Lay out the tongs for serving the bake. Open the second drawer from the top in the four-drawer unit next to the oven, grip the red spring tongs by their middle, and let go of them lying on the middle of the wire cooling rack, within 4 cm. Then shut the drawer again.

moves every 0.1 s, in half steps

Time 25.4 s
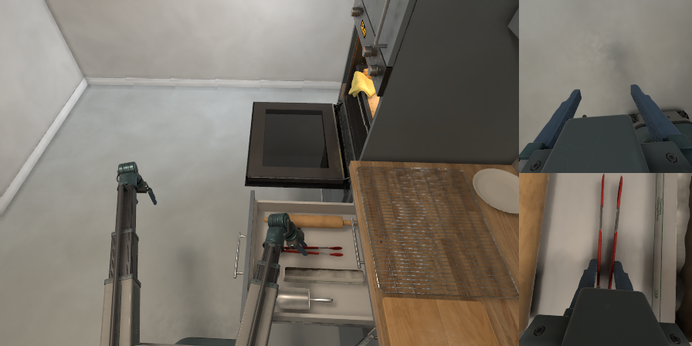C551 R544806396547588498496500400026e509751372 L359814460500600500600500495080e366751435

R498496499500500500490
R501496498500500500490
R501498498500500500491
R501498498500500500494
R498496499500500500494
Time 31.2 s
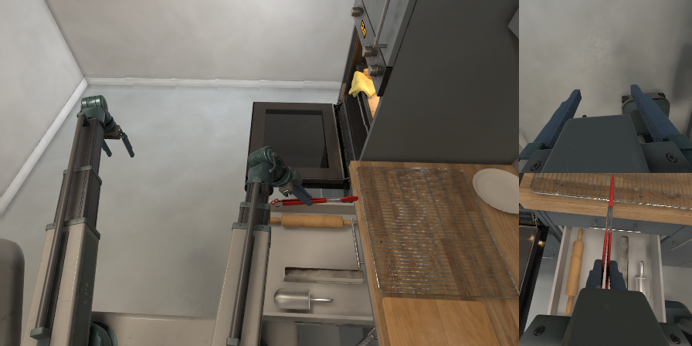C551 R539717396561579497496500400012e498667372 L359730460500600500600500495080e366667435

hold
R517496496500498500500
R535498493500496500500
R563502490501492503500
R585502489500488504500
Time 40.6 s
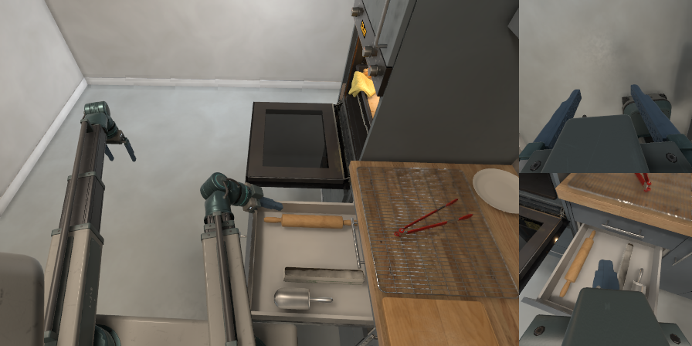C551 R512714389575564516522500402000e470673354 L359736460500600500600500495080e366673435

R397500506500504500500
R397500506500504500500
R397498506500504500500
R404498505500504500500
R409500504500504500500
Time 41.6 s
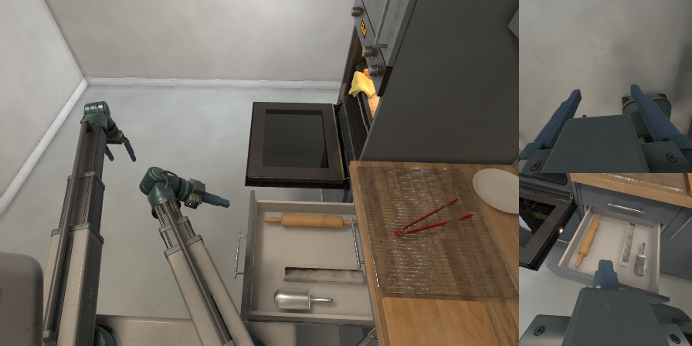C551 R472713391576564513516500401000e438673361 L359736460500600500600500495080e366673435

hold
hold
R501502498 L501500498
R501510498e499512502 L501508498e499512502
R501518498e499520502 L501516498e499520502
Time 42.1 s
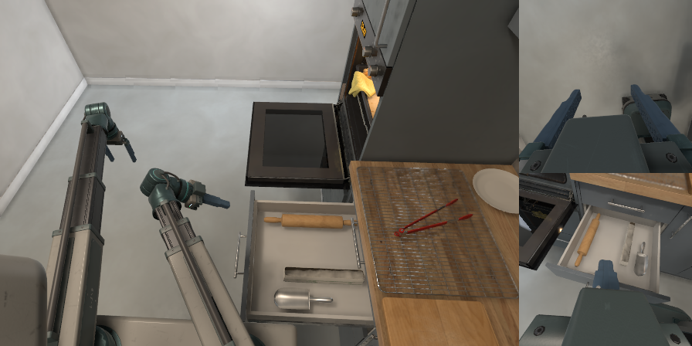C551 R472715391576564513516500401000e438674361 L359738460500600500600500495080e366674435

R501524498e501526503 L501524498e499526502
R501532498e501534503 L501530498e499534502
R501540498e501540503 L501538498e499540502
R503546499e503544503 L501544498e499544502
R503552499e506544502 L501550498e499544502
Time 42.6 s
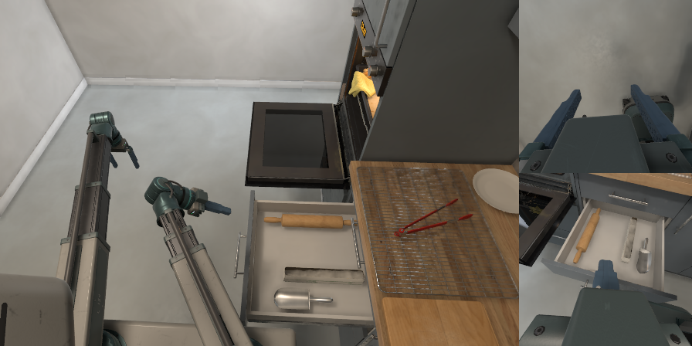C551 R472726391575565512516500401000e438684361 L359748460500600500600500495080e366684435

R501556498e506544502 L501554498e499544502
R501548498e502542501 L501550498e499542502
R501546498e499542502 L501552498e499542502
R501550498e501544503 L501554498e499544502
R501548498e502542501 L503554499e501542503
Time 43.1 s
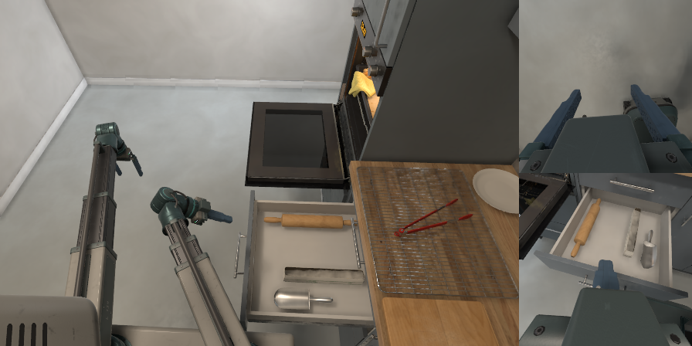C551 R472738391574566512516500401000e438696361 L359759460500600500600500495080e366696435

R501548498e501544503 L503554499e501544503
R501546498e499542502 L501552498e499542502
R501548498e501544503 L501554498e499544502
R501548498e501542503 L501552498e499542502
R501548498e501542503 L501552498e499542502
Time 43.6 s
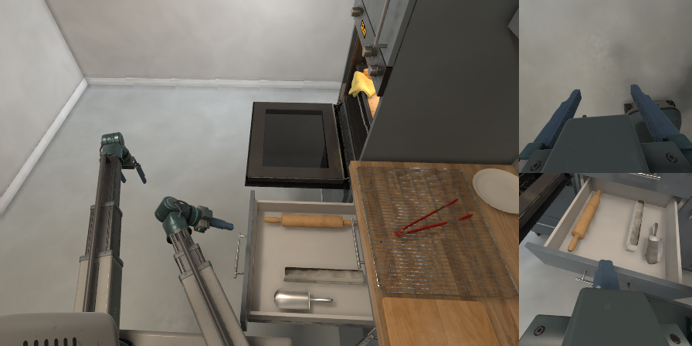C551 R472752391574566512516500401000e438709361 L359773460500600500600500495080e366709435

R501548498e501544503 L501554498e499544502
R501548498e501544503 L500554500e499544502
R501548498e501544503 L500554500e499544502
R501548498e501542503 L501554498e500542500
R501548498e501544503 L501554498e500544500
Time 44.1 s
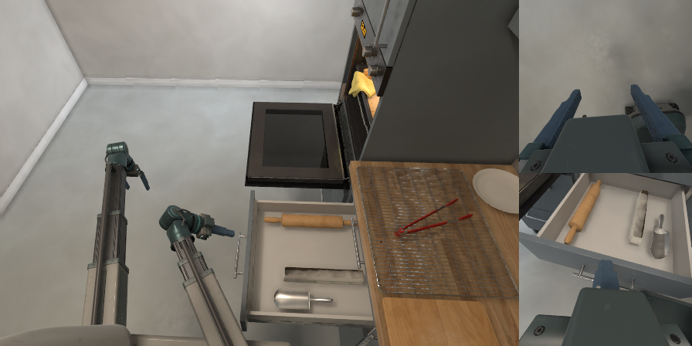C551 R472763391574566512516500401000e438722361 L359785460500600500600500495080e366722435

R501546498e499544502 L501552498e500544500
R501548498e501544503 L501554498e500544500
R501548498e501544503 L501554498e500544500
R501548498e501542503 L501554498e500542500
R501548498e501544503 L501552498e500544500
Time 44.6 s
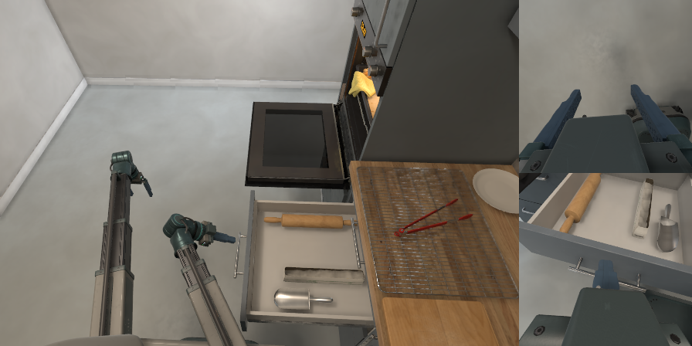C551 R472775391574566512516500401000e438734361 L359797460500600500600500495080e366734435

R501546498e499542502 L501552498e500542500
R501546498e501542503 L501552498e500542500
R501548498e501544503 L500552500e499544502
R501544498e499542502 L500550500e499542502
R501538498e497544501 L501544498e500544500
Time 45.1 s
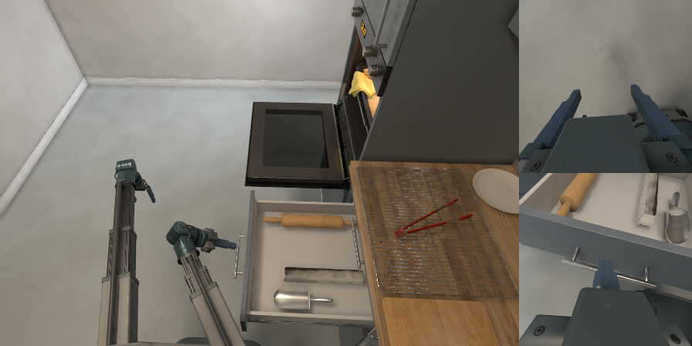C551 R472788391575565512516500401000e438747361 L359810460500600500600500495080e366747435

R500530500e495538502 L501534498e500538500
R500520500e499526502 L503522499e500526500
R501510498e499512502 L503508499e502512501
hold
hold
R501498498
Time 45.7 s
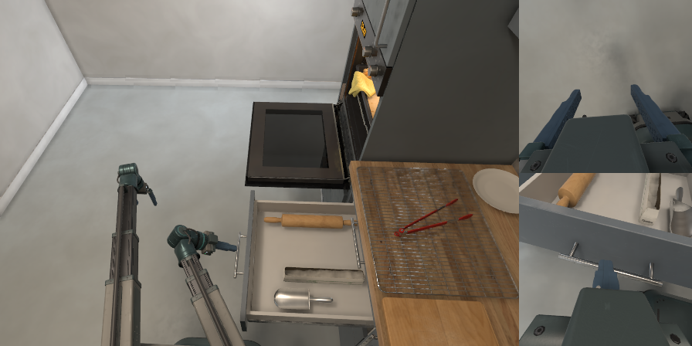C551 R472793391576564513516500401000e438753361 L359816460500600500600500495080e366753435

hold
hold
R510498498
R522498499
R538498497
R552498496
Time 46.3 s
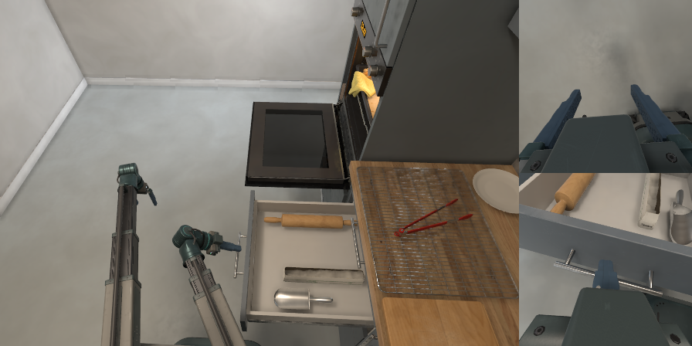C551 R478793391576564512516500401000e442753361 L359816460500600500600500495080e366753435

R568498494
R579498494
R596498493
R603498492 L500496500
R607498494
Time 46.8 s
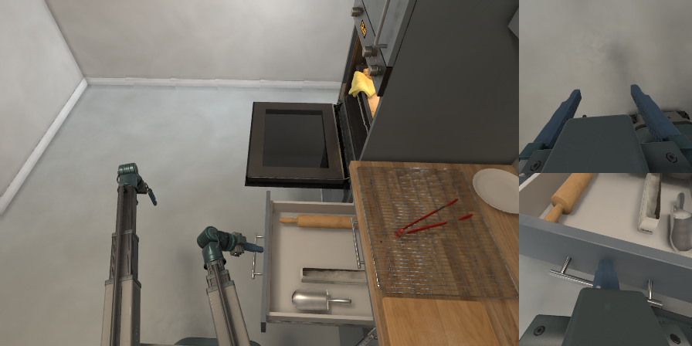C551 R499793390575564513516500401000e460753358 L359816460500600500600500495080e366753435

R607498494 L501496498
R605498493
R605498493
R605498493
R603498492
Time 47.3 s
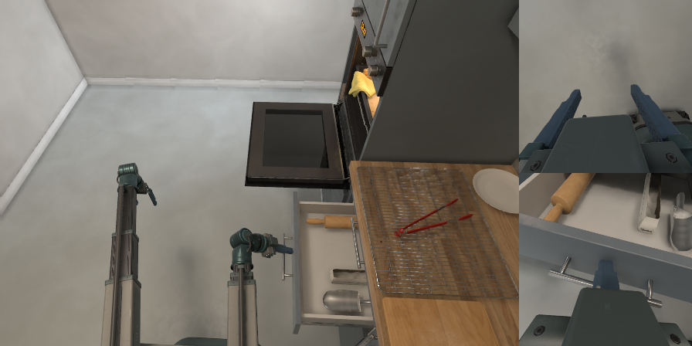C551 R528793388575564513516500401000e483753355 L359816460500600500600500495080e366753435

R603498492
R605498493
R605498493
R603498494500502500500
R598498494
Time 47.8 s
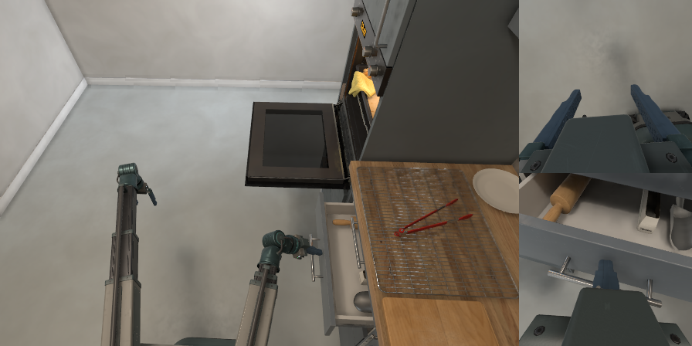C551 R557793387575565512516500401000e505753354 L359816460500600500600500495080e366753435

R592496494
R581496493
R571496496
R561496496
R554496497
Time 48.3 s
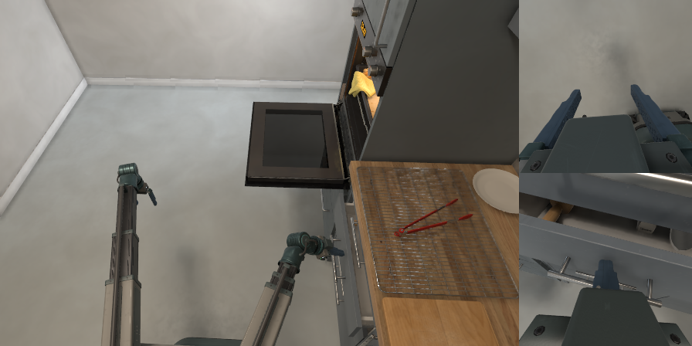C551 R579793386575565512516500401000e522753355 L359816460500600500600500495080e366753435

R545496496
R537496496
R532496496
R528496497
R520496498
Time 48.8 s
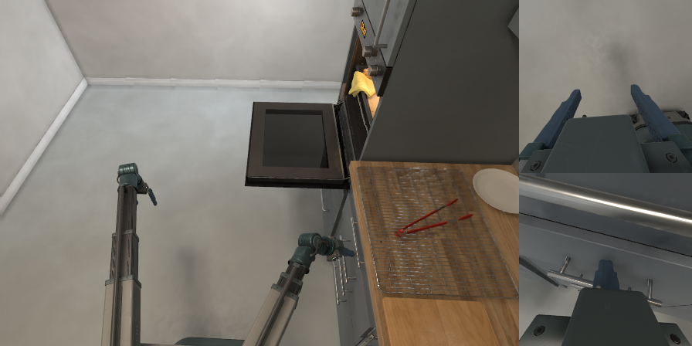C551 R589793386575565512516500401000e530753355 L359816460500600500600500495080e366753435

R514496497
hold
hold
hold
R483498499500500500510
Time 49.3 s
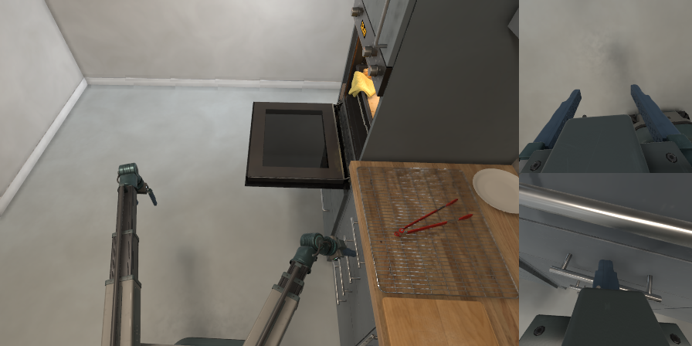C551 R590793385576564512516500401000e531753355 L359816460500600500600500495080e366753435

R464498502500500500530
R440496503
R420496503500500500540
R408498502500500500540
R410498503500500500540
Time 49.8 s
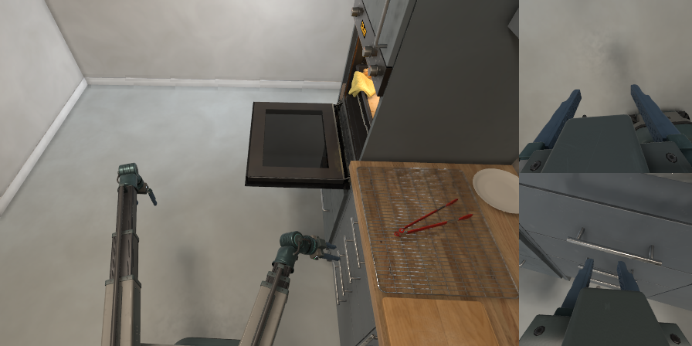C551 R570793386576564512516500401045e517753355 L359816460500600500600500495080e366753435

R429498502500500500540
R449498502500500500528
R474498500
hold
hold
hold
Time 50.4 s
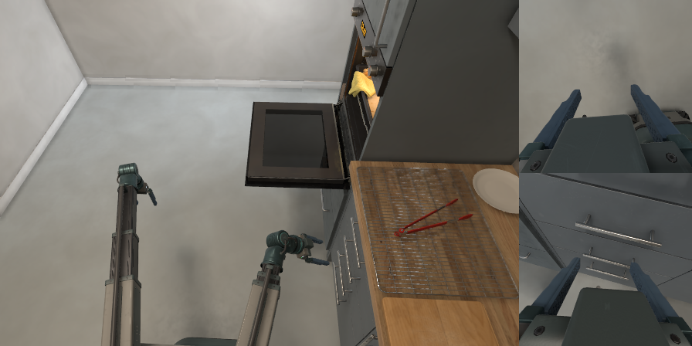C551 R561793387576564512516500401080e507753354 L359816460500600500600500495080e366753435

hold
hold
R503498499
hold
hold
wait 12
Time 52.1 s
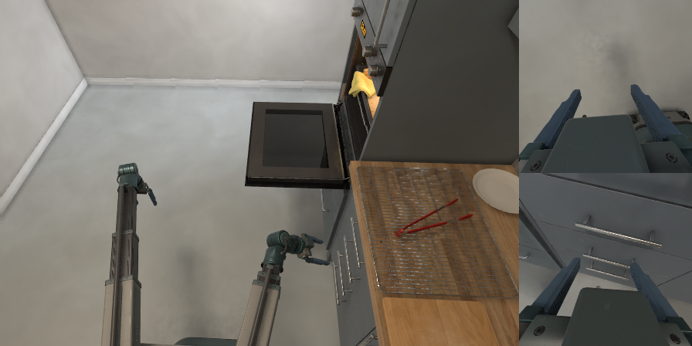C551 R561793387576564512516500401080e508753355 L359816460500600500600500495080e366753435

done
